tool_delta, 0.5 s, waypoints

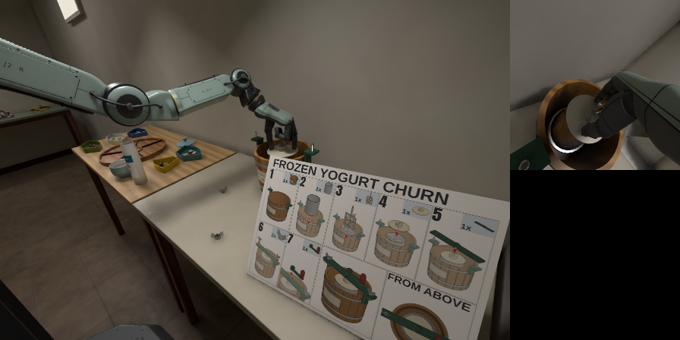R 65 329 806, 3 100 0, 97 -3 -23, 41, tips 20 18 151, 19 100 153, 8 54 81, -13 50 72. Base. Camera 505, -5 46 89, 99 10 0

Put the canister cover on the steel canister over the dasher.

R500501503500500500541t499469496i500525496m500498509r500499508 B500500500
